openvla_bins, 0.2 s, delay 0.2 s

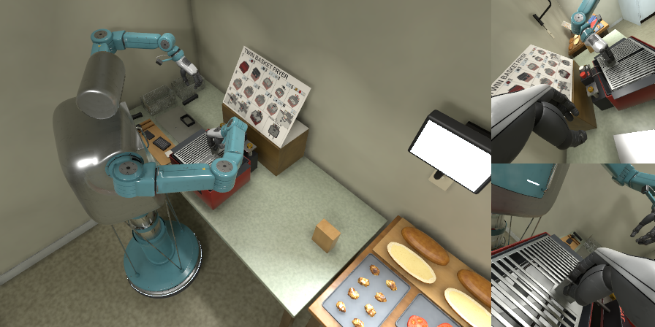R -145 -73 1506, -11 64 76, -75 -56 36, 0, tips 15 40 123, 21 52 125, 4 51 124. L -261 -382 1589, 1 62 78, -92 -30 25, 30, tips 15 -25 124, 21 -69 125, 4 -69 125. Base. Camera 2139, -1 -62 -78

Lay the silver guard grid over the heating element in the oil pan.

128 144 149 128 128 128 0 128 128 128 128 128 128 128 128 128 128 128 128 128 128 128 80 128 128 128 128 128 128 128 128 128 128 128 128
